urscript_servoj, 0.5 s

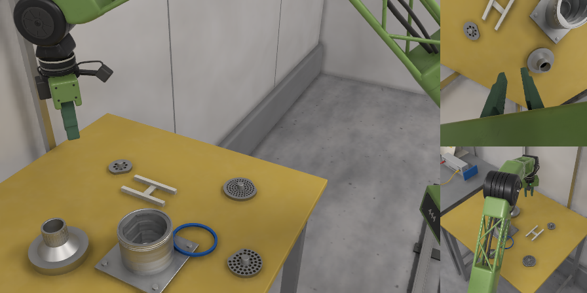R joints 4 41 77 0 63 -27, 973 -61 207, 0 0 -100, -39 92 0, 28. Torso joints 605. Camera 694 715 692, -2 -83 -55, -100 2 1
servoj([0.0667, 0.7097, 1.3377, 0.0018, 1.0933, -0.4728])
rq_move(186)
set_torso([0.605])

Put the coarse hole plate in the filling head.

servoj([0.1231, 0.7186, 1.3974, 0.0041, 1.0274, -0.8895])
